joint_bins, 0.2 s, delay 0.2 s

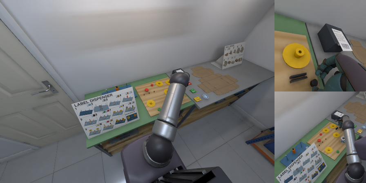R joints 47 69 -13 51 35 27 -32, 541 -566 42, 0 0 -100, 74 -67 0, 25, tips 15 27 124, 24 67 125, 6 67 125, -10 40 66, -21 39 59. Torso joints 699. Base. Camera 15 121 763, 62 -25 -75, -37 -93 0

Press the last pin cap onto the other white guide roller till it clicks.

128 128 128 128 128 128 128 53 128 128 128 128 127 128 128 128 128 128 128 128 128 128 128 128 128 128 128
